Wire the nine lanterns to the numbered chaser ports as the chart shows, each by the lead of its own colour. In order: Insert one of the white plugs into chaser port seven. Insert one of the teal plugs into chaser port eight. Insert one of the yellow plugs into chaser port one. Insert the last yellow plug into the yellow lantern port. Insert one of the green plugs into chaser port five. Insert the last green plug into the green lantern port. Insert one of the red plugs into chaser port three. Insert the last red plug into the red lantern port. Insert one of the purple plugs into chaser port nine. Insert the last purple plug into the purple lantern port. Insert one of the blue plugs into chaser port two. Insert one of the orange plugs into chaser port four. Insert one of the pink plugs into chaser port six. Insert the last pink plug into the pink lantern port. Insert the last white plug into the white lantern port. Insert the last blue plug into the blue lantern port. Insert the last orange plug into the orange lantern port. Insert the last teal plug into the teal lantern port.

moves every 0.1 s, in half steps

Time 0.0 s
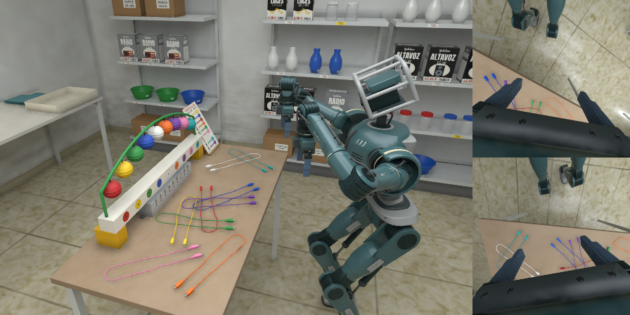C528 R553650595500600499502499400110e575629659 L559654517501600500502500400110e587632456

hold
R500496500 L500496500
R500486500e500486500 L500486500e500486500
R500470500e500470500 L500472500e500470500
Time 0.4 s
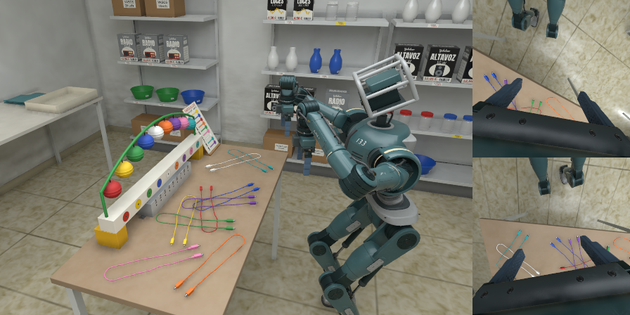C528 R553648595500600499503499400110e575628659 L559652517501600500502500400110e587631456

R500458500e500458500 L500458500e500458500
R500448500e500452498 L500448500e498452502
R500446500e500452498 L500446500e498450502
R500448500e500452498 L500448500e500452502
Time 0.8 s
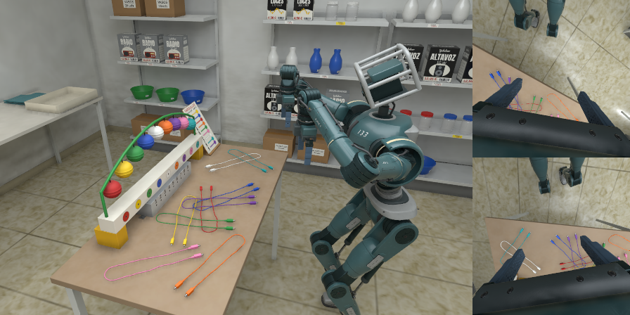C528 R553637595500600499502499400110e575619658 L559641517501600500502500400110e587622456

R500456500e500456500 L500454500e500456500
R500460500e500456500 L500458500e500458500
R500458500e500456500 L500458500e500456500
R500458500e500458500 L500460500e500458500
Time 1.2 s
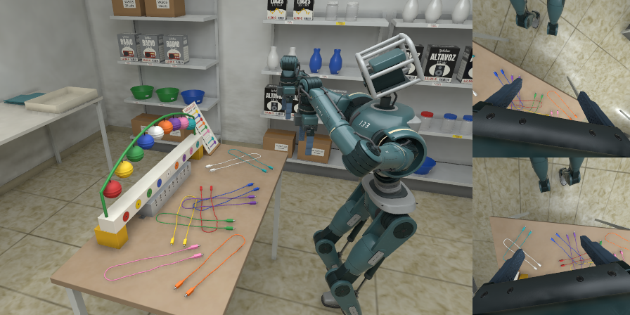C528 R553628595500600499502499400110e575609658 L559632517501600500502500400110e587612456

R500458500e500458500 L500460500e500458500
R500458500e500456500 L500456500e500456500
R500458500e500458500 L500458500e500456500
R500464500e500460502 L500464500e500460498
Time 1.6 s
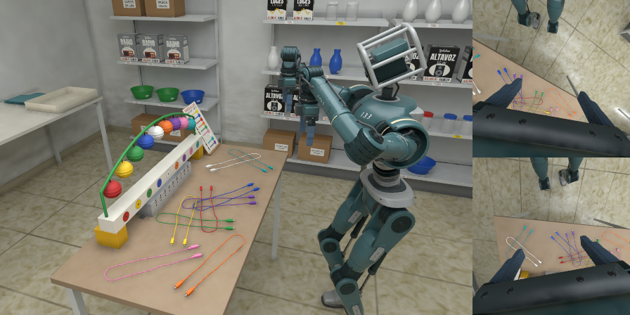C528 R553619595500600499502499400110e575600658 L559623517501600500502500400110e587603456

R500478500e501470504 L500478500e501470496
R500492500 L500492500
hold
hold
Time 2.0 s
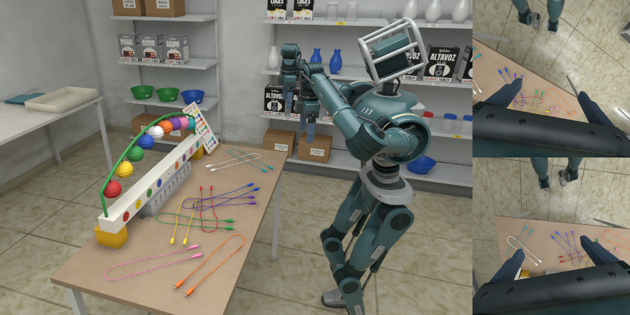C528 R553617595500600499502499400110e575596659 L559622517501600500502500400110e587599456

hold
hold
E504502
E520508
E541517
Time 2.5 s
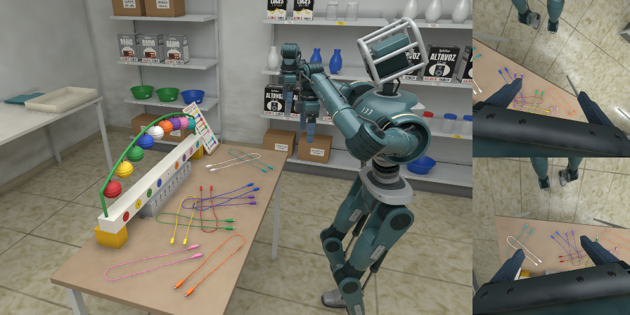C528 R553617595500600499502499400110e575596659 L559622517501600500502500400110e587599456

E553522
E544518
hold
hold
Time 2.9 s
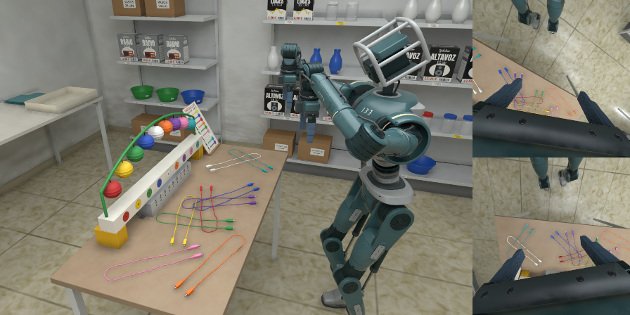C528 R553617595500600499502499400110e575596659 L559622517501600500502500400110e587599456

hold
hold
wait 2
R504502492494502496460 L490514490500502504460e510502488
R508504482486504494460e504498506 L481534476500506508460e525502475
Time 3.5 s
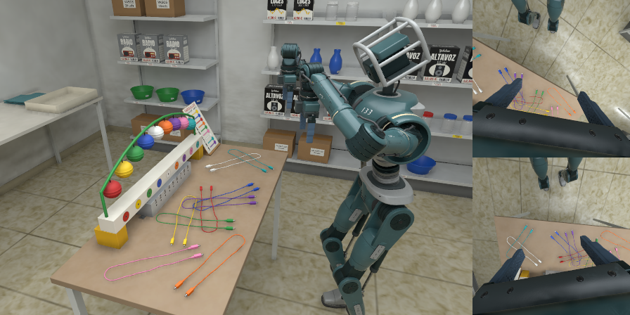C528 R553617595501600498502498400108e575597659 L559623516500600500501500400108e588599455

R513508466476506487460e512494514 L467558455500510516460e543510457
R519508454468510481460e514494518 L455574443501514524460e551530447
R525502441457516473460e508514518 L449584437503516528460e553550443
R530494431447520465460e500534520 L447588435503518530460e559558445
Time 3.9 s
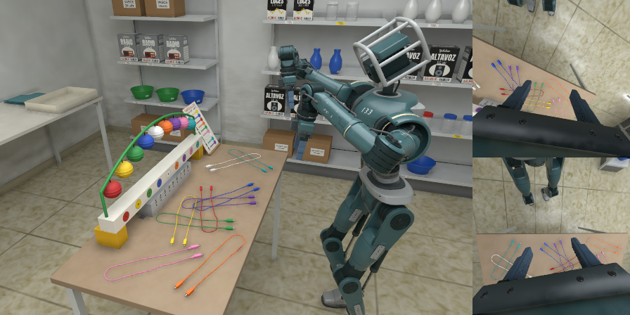C528 R557618585512596475493476403072e577597662 L550637505485599502492501400072e597605445

R534480425441526457460e494554520 L447588435503520532460e567564449
R532462427439530449460e496564522 L449586437505520534460
R525444435439534441500 L449586435505520534500
R513430448441534437500 L449586435507520532500
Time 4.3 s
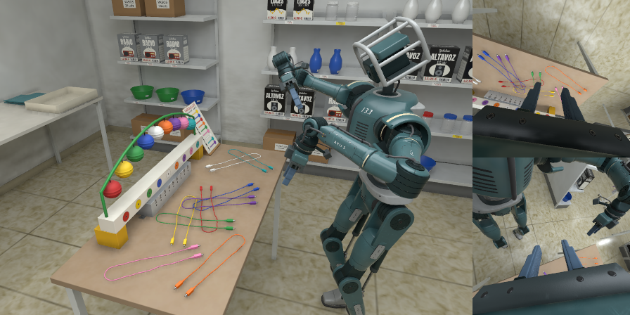C528 R563611570533568434460447426036e576608666 L539656492463592509477500403036e612618435

R499422464443534433500 L449584439507518530500
R486416478447532431500 L453578441507514526500
R472414491450532429500 L459566449506510518500
R458416503454530427500e518542522 L469552459504506512500
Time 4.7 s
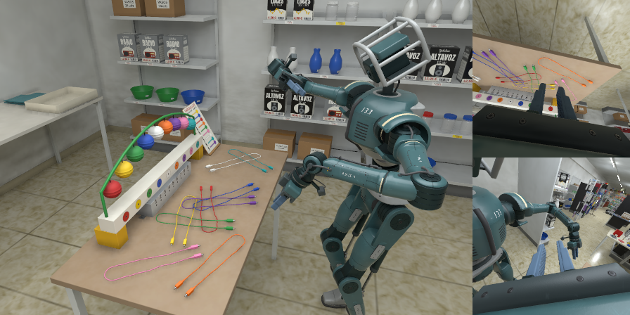C528 R561594565535519408420455460023e578619671 L530672480449584519466500406023e623623431

R444422519454528423500e520540522 L479534474
R431428531456528423500 L488518486
R421440544458526421500 L494508496
R415452554458524421500
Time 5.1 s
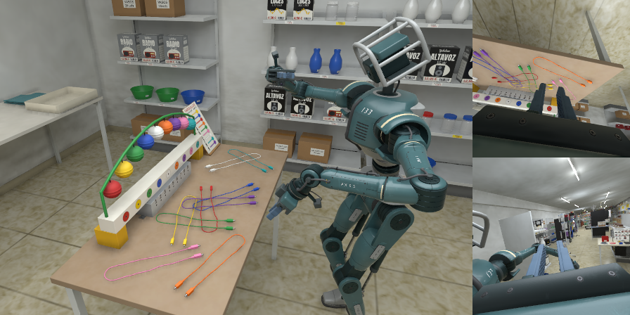C528 R547579571514474404401498486023e583627675 L527678476447582520465500406023e623624431

R407468562458522421500
R400482570460520421500
R398500576460518421500
R400516580460518421500
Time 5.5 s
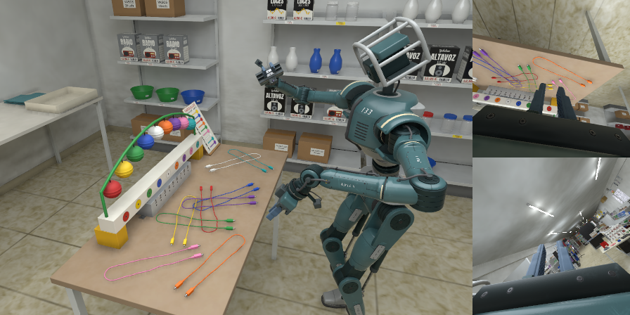C528 R527574586477449417414551492023e588636679 L527678476447582520465500406023e623624431

R404534582462518423500
R410548584462518423500
R416564584462518425500
R424576582462516427500
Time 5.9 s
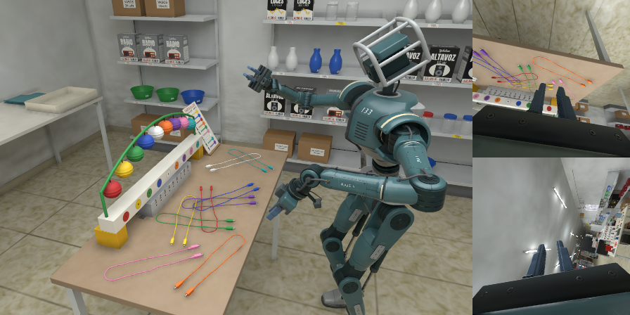C528 R507584604439452437453586481023e593643681 L527678476447582520465500406023e623624431

R436588579462516429500
R446596575463516431500
R458606573465518431500e524542497
R469610569465518433500e524538497
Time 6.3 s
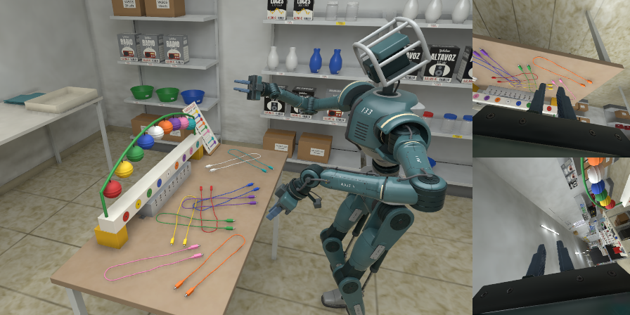C528 R495604620414476455496591459023e599651682 L527678476447582520465500406023e623624431

R483618564465518431500e526526503
R495618560467518433500e528514509
R509622554469518433500
R519626550469520433500
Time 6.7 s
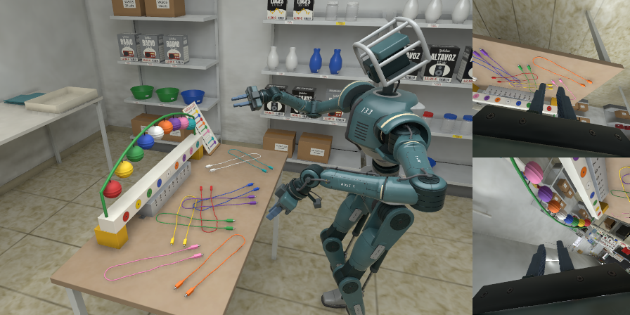C528 R494630633406512468531571436023e605655683 L527678476447582520465500406023e623624431

R533622547471522435500
R545620541473522435500
R559616537475522435500
R567610531477520435500
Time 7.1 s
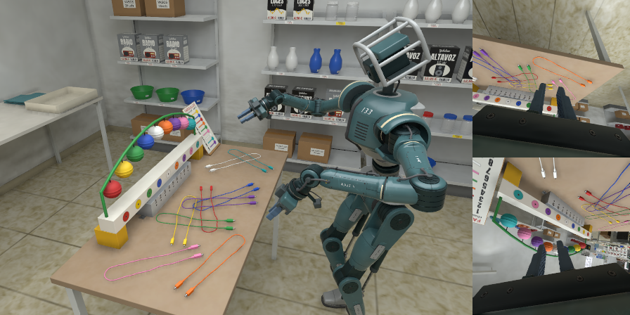C528 R503655642416549476545537419023e612654687 L527678476447582520465500406023e623624431

R571596526481520440500
R572580520485518446500
R564562515487514456500
R554548511491510464500
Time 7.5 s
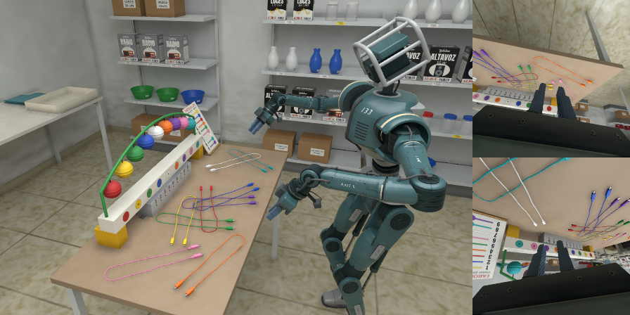C528 R517673646438575478543509410023e617651690 L527678476447582520465500406023e623624431

R538532509495508474500
R526520505496506484500
R512510502498502492500
R504502500
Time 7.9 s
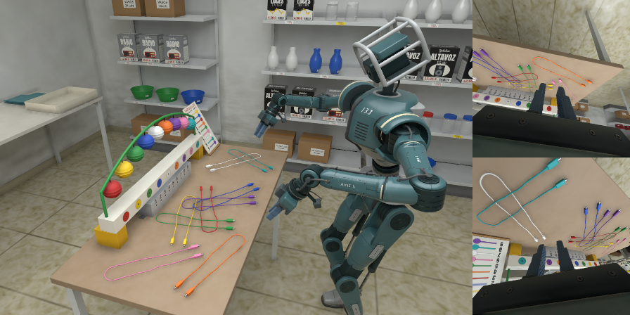C528 R523678647447582477539500408023e619649691 L527678476447582520465500406023e623624431

hold
hold
B503500498
B511501493
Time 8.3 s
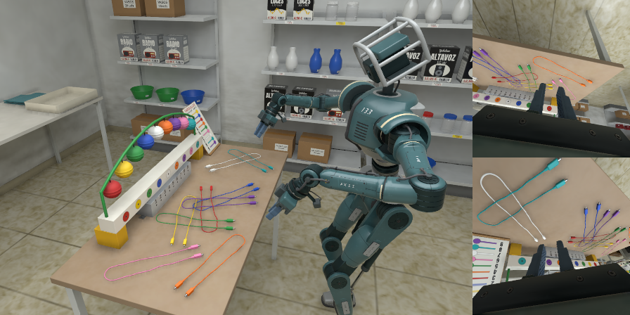C528 R523677647447582477540500408023e618649691 L527677476446582520465500406023e622624431

B522502486
B534503479
B545504473
B554504467
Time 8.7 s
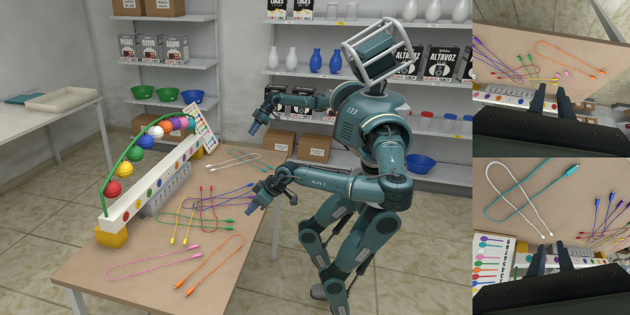C528 R514677654446582481533500406023e613649692 L505677483448582523459500409023e602624432

B561504463
B565504460
B567504458
B567504458
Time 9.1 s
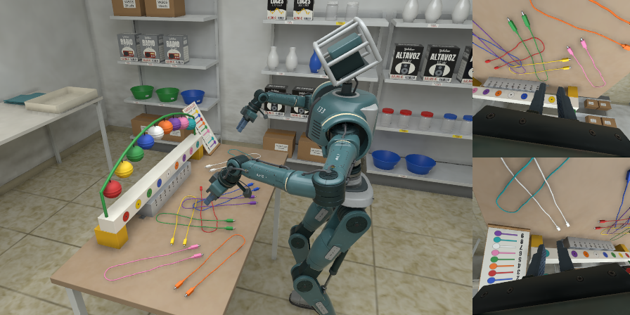C528 R499677666444582487523500403023e601649694 L474678497451582529450500414023e560624437

B566504459
B561504462
B554504467
B546504472
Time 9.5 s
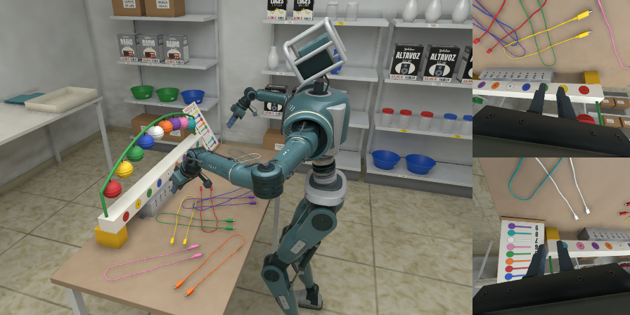C528 R484678683443582493511500401023e589649697 L438678518455582534439500421023e520624446

B536503478
B524502485
B512501492
hold
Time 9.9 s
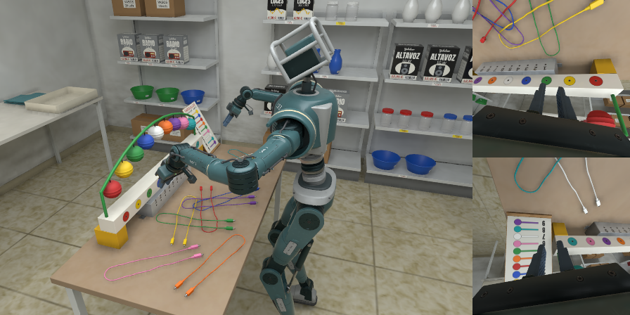C528 R480678688443582496507500400023e584649699 L427678525456582536436500423023e503624452

L504498499
hold
hold
hold
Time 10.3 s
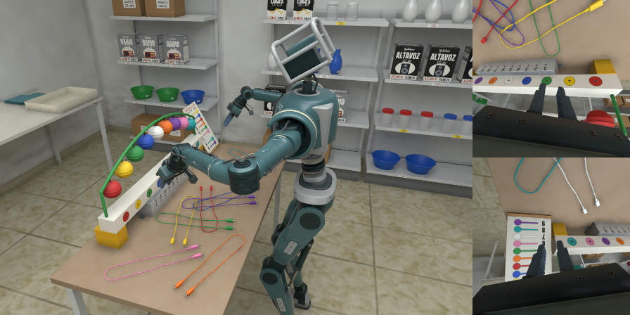C528 R480678688443582496508500400023e585649698 L428678525456582536436500423023e504624452

hold
R499502498
R495510485500496500500
R489522466500492500500
R482536438500484500500
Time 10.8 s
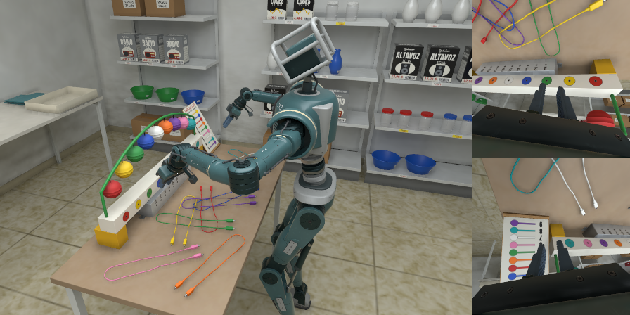C528 R479680685443582494510500401023e583651698 L428678525456582536436500423023e504624452

R475550418500478500500
R471558404500472500500
R471560402500470500500
R471560402500468500500
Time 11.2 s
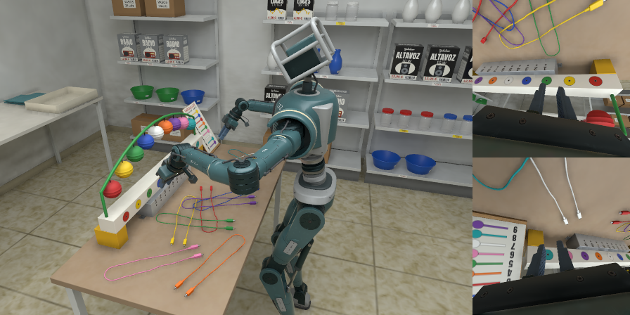C528 R474691666445582484529500404023e575661693 L428678525456582536436500423023e504624452

R471560402498468501500
R472558408498472501500
R477552415500478500500
R480542431501484502500
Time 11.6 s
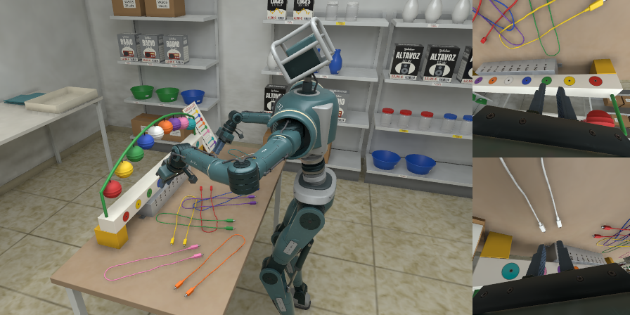C528 R468704646450582473547500412023e566670685 L428678525456582536436500423023e504624452

R485532446501490502500
R491522467500496500500
R494512481500498500500
hold
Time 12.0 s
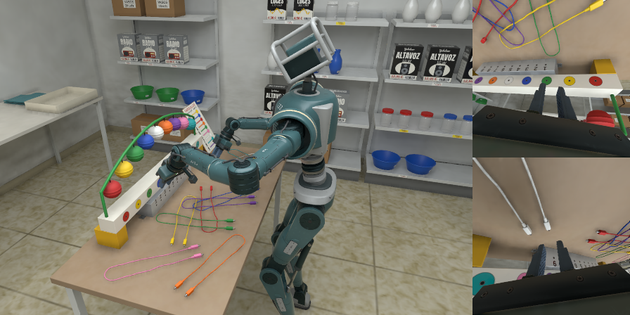C528 R465709638451582471552500414023e562674681 L428678525456582536436500423023e504624452

hold
hold
hold
R501522504
R500542506500498500500
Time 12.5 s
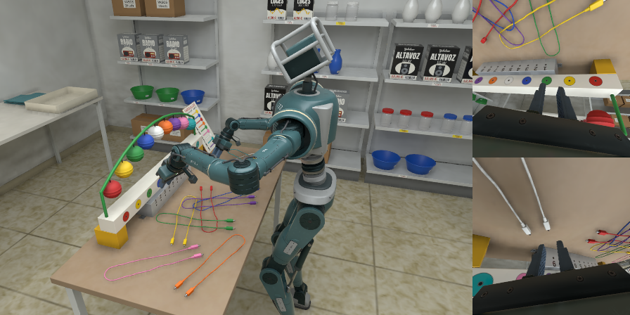C528 R465710638451582471552500415023e562674680 L428678525456582536436500423023e504624452

R499558504
R499556503
R501544502
R501526502500500500477
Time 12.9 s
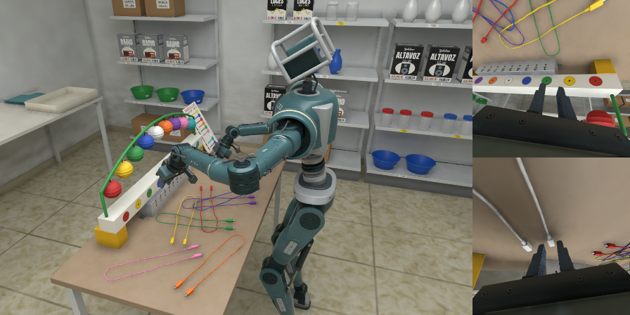C528 R465721639451582470553500415023e564677678 L428678525456582536436500423023e504624452

R500512500
hold
hold
R500498500
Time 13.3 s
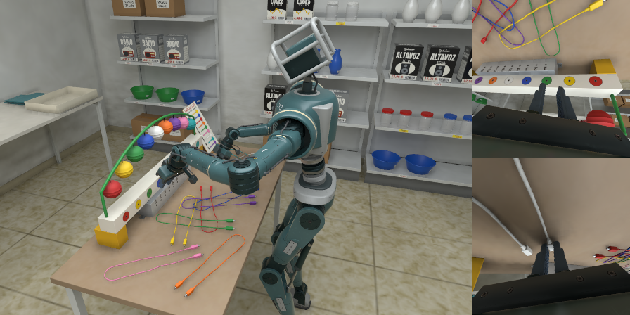C528 R465723639451582470553500415011e564677678 L428678525456582536436500423023e504624452

R499488498
R496472493500502500500
R490454482500508500500
R486442469500518500500
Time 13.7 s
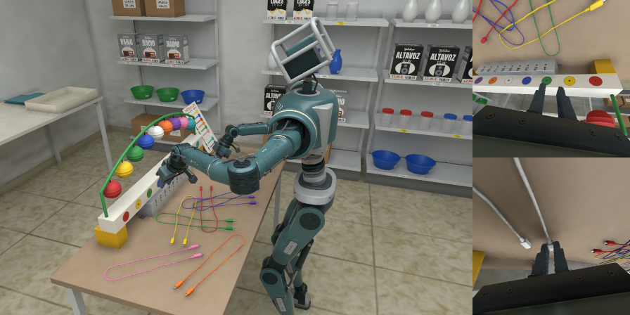C528 R464718637451582471551500414011e562677678 L428678525456582536436500423023e504624452

R480444450500534500500
R474456433500546500500
R470470419500556500500
R469478411500562500500
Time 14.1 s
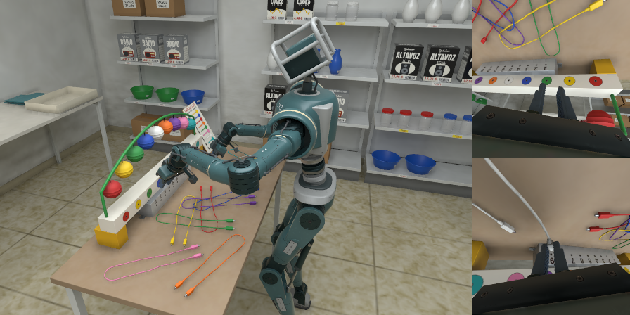C528 R459708624445582487522500402011e553682667 L428678525456582536436500423023e504624452

R469484409501564502500
R467488410501560502500
R460496416501550502500
R453506431502538499500
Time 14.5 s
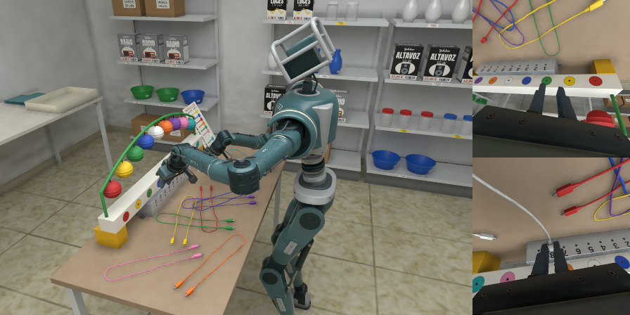C528 R452706605444582511480500402011e540686642 L428678525456582536436500423023e504624452

R447518460500522500500
R447526486500510500500
R451528505
R461524510
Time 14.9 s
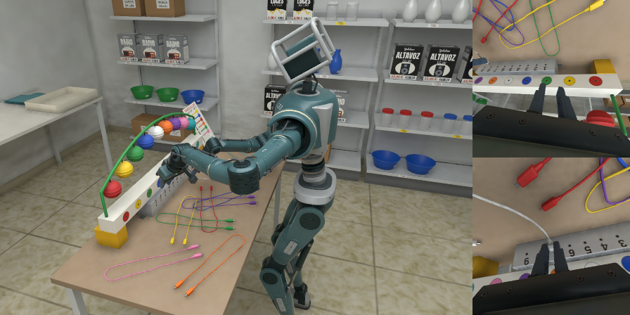C528 R441710600446582518469501405011e532682631 L428678525456582536436500423023e504624452

R476518510
R487510504
R494504502
hold
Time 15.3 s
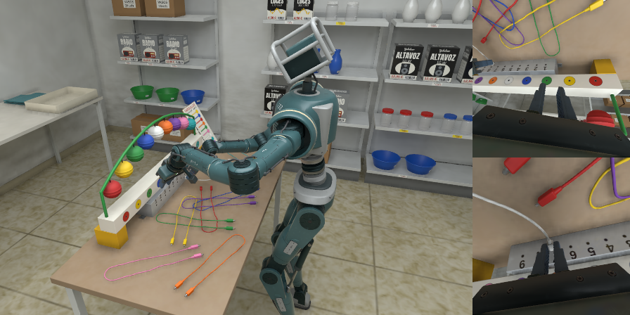C528 R438713601446582518469500405011e530681631 L428678525456582536436500423023e504624452

hold
R490508503
R483514506
R481510506
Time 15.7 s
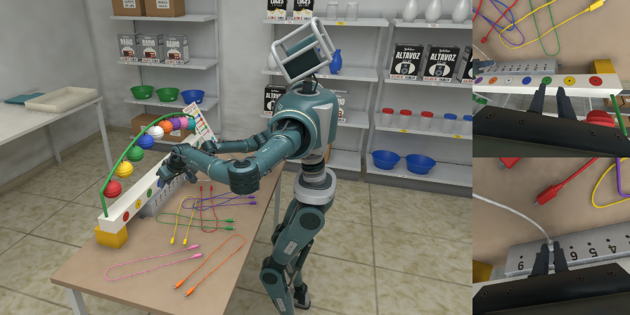C528 R436714602446582518469500405011e530680630 L428678525456582536436500423023e504624452

R483504506
R483500506
R481500506
R478502509
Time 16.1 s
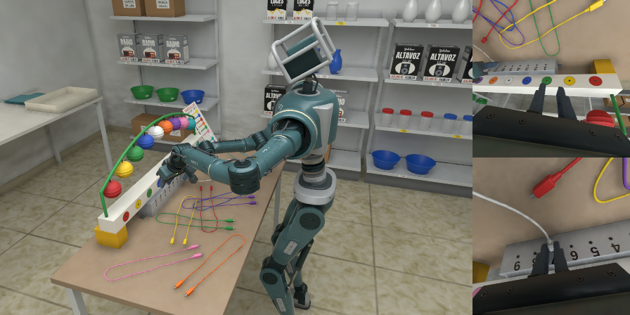C528 R433715603446583517469500405011e528678629 L428677525456582536436500423023e504624452

R476502510
R480502509
hold
R489502506
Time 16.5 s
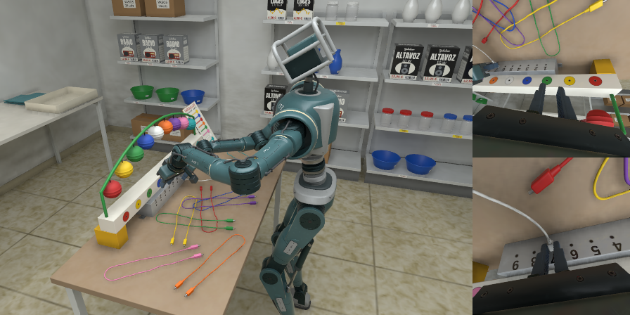C528 R432715603448584517469500405011e526677629 L429677525456582536436500423023e504624452

R497502503
R499502503
Re501500510
hold
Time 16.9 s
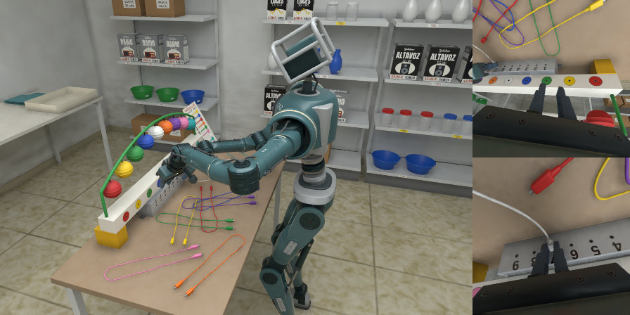C528 R432715603446582517470500405011e527678630 L428678525456582536436500423023e504624452

R499502503501500502500
hold
hold
R499500503500500500514
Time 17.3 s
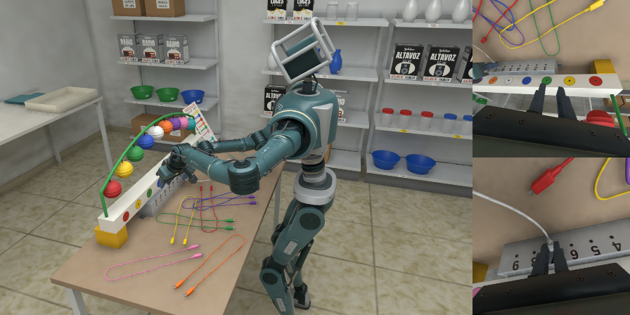C528 R432715603446582517470500405011e527678630 L428678525456582536436500423023e504624452

R499500503500500500511
hold
hold
hold
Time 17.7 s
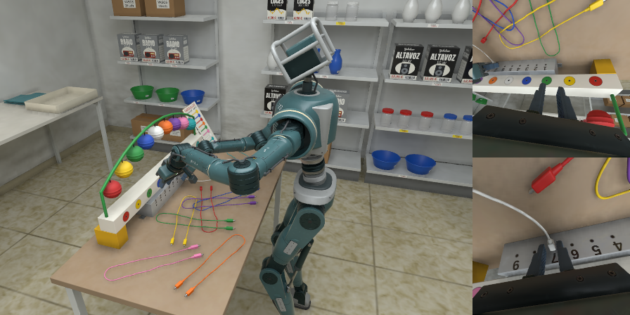C528 R432715603446582517470500405022e527678631 L428678525456582536436500423023e504624452

R508490498
R521476493
R539456490500496500500
R556446490500488500500
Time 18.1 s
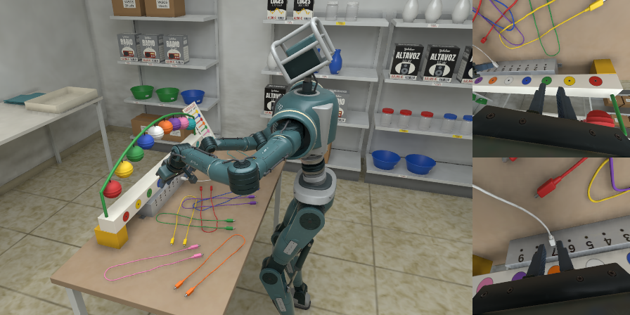C528 R438708602445582516472500404022e529679632 L428678525456582536436500423023e504624452

R571450498500472500500
R580464508500458500500
R586482519499444498500
R588496526501436497500
